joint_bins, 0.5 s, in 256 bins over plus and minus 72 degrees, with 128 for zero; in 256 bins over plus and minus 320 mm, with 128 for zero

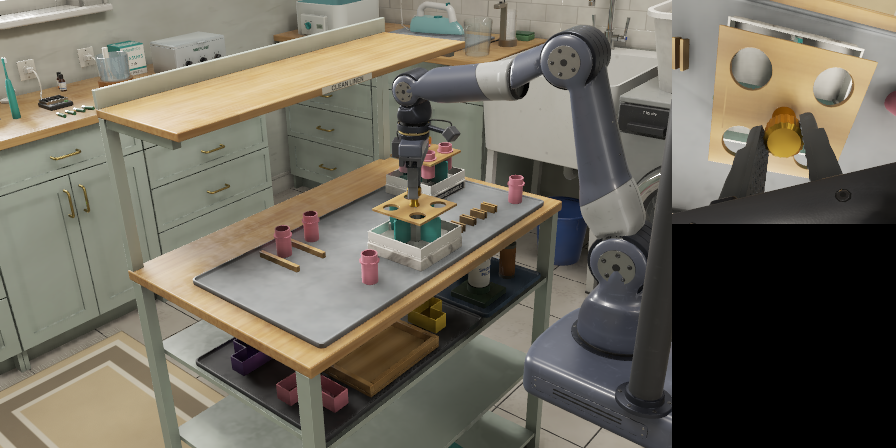R joints -7 25 75 -1 79 156, 512 31 153, 0 0 -100, -51 86 0, 29. Torso joints 367. Base. Camera -414 1158 761, 65 -63 -42, -71 -70 -5

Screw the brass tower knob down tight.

128 128 128 128 128 136 49 128 128 128 128
